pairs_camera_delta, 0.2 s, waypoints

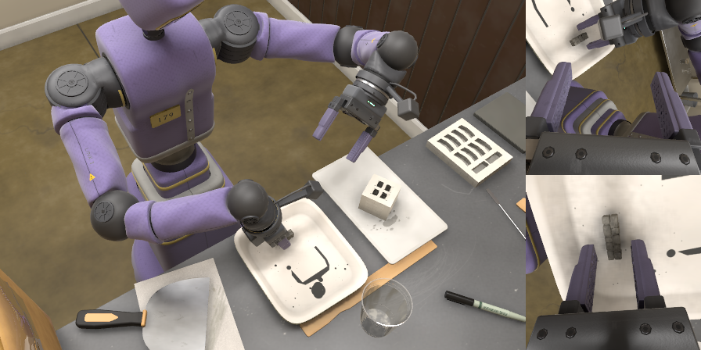R 29 112 907, 29 40 87, 53 69 -50, 29. L 123 -52 815, -53 84 9, -78 -44 -45, 68. Camera 835, 0 -59 -81

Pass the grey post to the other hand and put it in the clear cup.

R: position x=+0 y=+6 z=+8 rotation rx=+0.3 ry=-0.1 rz=-0.5 grip=-3 | L: position x=+1 y=+0 z=+0 rotation rx=+0.0 ry=+0.3 rz=+0.0
